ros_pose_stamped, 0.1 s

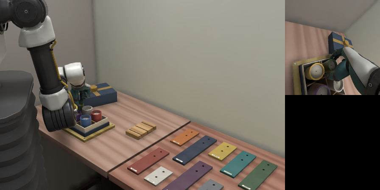R 405 -290 69, -1 -1 -100, 99 -14 -1, 51, tips 15 14 125, 23 80 126, 6 80 126, -10 41 65, -22 40 58. Base. Camera -1008 -323 758, 89 -16 -42, -18 -98 0
pose: {position: {x: 0.4051, y: -0.2899, z: 0.0686}, orientation: {x: -0.755, y: -0.656, z: 0.006, w: 0.001}}
gripper: {position: 0.0511}
thumb: {thumb_x: 0.0148, thumb_y: 0.0139, thumb_z: 0.1246}
index: {index_x: 0.0235, index_y: 0.0798, index_z: 0.1256}
middle: {middle_x: 0.0062, middle_y: 0.0803, middle_z: 0.1258}
ring: {ring_x: -0.0098, ring_y: 0.0408, ring_z: 0.0647}
little: {little_x: -0.0217, little_y: 0.0396, little_z: 0.0581}
base: {forward: 0.0000, left: 0.0000, turn_left: 0.000}

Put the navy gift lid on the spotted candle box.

pose: {position: {x: 0.4055, y: -0.2903, z: 0.0709}, orientation: {x: -0.755, y: -0.656, z: 0.006, w: 0.001}}
gripper: {position: 0.0513}
thumb: {thumb_x: 0.0148, thumb_y: 0.0142, thumb_z: 0.1246}
index: {index_x: 0.0235, index_y: 0.0799, index_z: 0.1256}
middle: {middle_x: 0.0061, middle_y: 0.0798, middle_z: 0.1258}
ring: {ring_x: -0.0098, ring_y: 0.0398, ring_z: 0.0657}
little: {little_x: -0.0214, little_y: 0.0396, little_z: 0.0584}
base: {forward: 0.0000, left: 0.0001, turn_left: 0.000}
